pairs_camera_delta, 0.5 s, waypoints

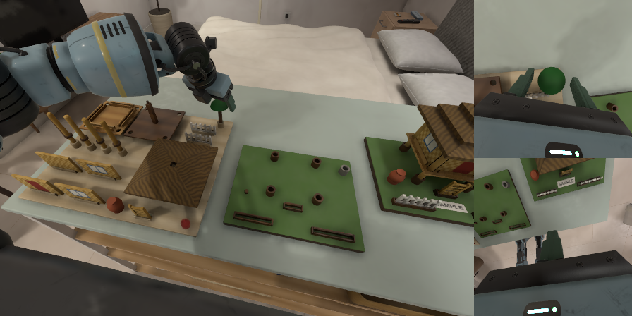R 404 0 235, 1 63 78, 98 16 -14, 0. L -50 -160 596, 22 24 94, 88 38 -30, 72. Base. Head 12 51. Camera 462, 0 -63 -78

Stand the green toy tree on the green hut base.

R: position x=-1 y=+0 z=+0 rotation rx=+0.3 ry=-0.7 rz=-0.3 grip=+1 | L: position x=+0 y=+8 z=+9 rotation rx=+0.2 ry=-0.1 rz=-0.1 | base forward=+0 left=+0 turn_left=+0.0
